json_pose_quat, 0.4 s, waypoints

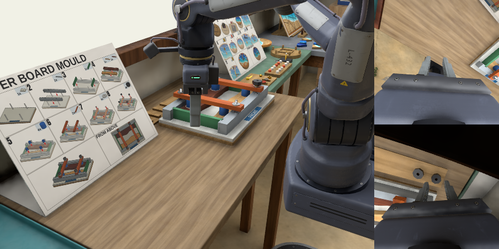R 645 -295 70, 0 0 -100, 39 -92 0, 40. L 331 298 192, 0 0 -100, 48 -88 0, 31. Base. Camera 5 892 515, 45 -77 -45, -86 -50 0
{"right": {"position": [0.645, -0.295, 0.070], "rotation": [0.001, -0.980, -0.197, 0.001], "gripper": 0.040}, "left": {"position": [0.331, 0.298, 0.192], "rotation": [0.001, 0.969, 0.249, 0.000], "gripper": 0.031}, "base": [0.000, 0.000, 0.000]}

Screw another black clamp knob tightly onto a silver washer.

{"right": {"position": [0.646, -0.294, 0.030], "rotation": [0.001, -0.980, -0.201, 0.000]}}
